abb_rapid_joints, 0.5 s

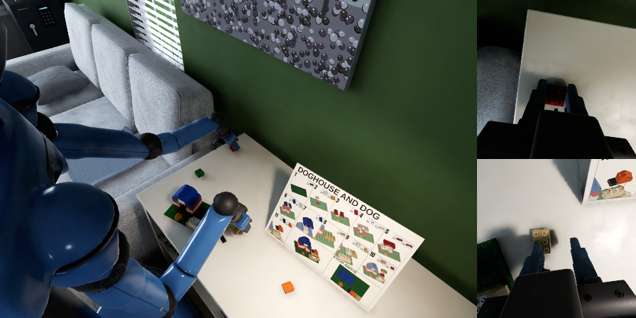R joints -11 2 120 0 -102 0, 486 -139 74, 33 6 -94, 19 -98 0, 41. L joints 3 45 42 2 -62 -5, 770 243 19, 42 -1 -91, -3 -100 0, 31. Torso joints 584. Base. Camera 126 -548 978, 45 53 -72, 76 -65 0
T_ROB_R: MoveAbsJ [-10.7,1.9,120.2,0.0,-102.4,-0.4], vmax, fine, tool0;
T_ROB_R: g_MoveTo 41.4;
T_ROB_L: MoveAbsJ [2.8,44.8,41.9,1.9,-61.9,-5.2], vmax, fine, tool0;
T_ROB_L: g_MoveTo 30.7;
Set_torso [584.2];
Set_base [0.0,0.0,0.0];

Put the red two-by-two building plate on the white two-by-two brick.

T_ROB_R: MoveAbsJ [-10.9,1.5,119.7,-0.2,-101.4,-0.2], vmax, fine, tool0;
T_ROB_L: MoveAbsJ [2.8,44.9,40.9,1.9,-61.0,-5.2], vmax, fine, tool0;
T_ROB_L: g_MoveTo 0.5;
Set_torso [596.2];
Set_base [0.1,0.1,0.0];
